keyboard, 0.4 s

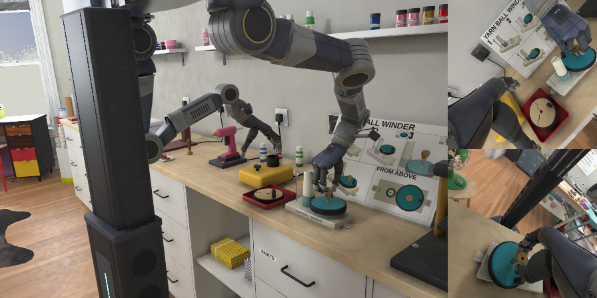R 294 422 1018, 0 100 0, -90 0 -43, 18, tips 16 31 124, 24 63 125, 6 66 124, -10 43 56, -22 42 51. L 105 338 1167, -2 100 0, -93 -2 -37, 96, tips 15 21 118, 21 -115 119, 4 -115 120, -13 -116 117, -28 -112 96. Base. Camera 522, -2 26 97, 100 6 0

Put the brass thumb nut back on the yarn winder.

R> f7 x15
